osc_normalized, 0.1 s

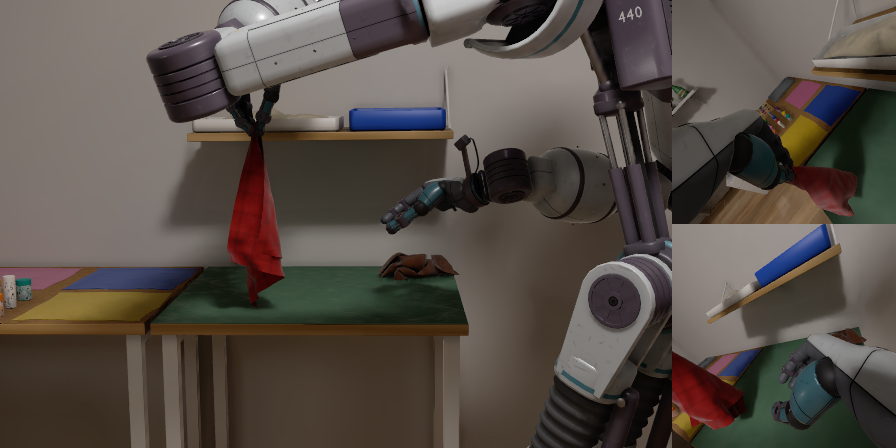R 462 -35 933, 58 62 -53, 73 -69 1, 33, tips 22 31 153, 30 84 155, 6 84 154. L 646 161 1126, -5 13 -99, -91 -41 -1, 0, tips 22 -48 154, 30 -66 156, 6 -60 154. Base. Camera -784 1398 1202, 69 -71 -14, -72 -70 -1

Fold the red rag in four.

[0.000, 0.000, 0.000, 0.000, 0.000, 0.000, 0.45, 0.000, 0.000, 0.000, 0.000, 0.000, 0.000, 0.000, 0.000, 0.000, 0.001, -0.005, -0.012, 0.000, 0.000, 0.007, 1.00, 0.000, 0.000, 0.000, 0.000, 0.000, 0.000, 0.000, 0.000, 0.000, 0.000, 0.000, 0.000]
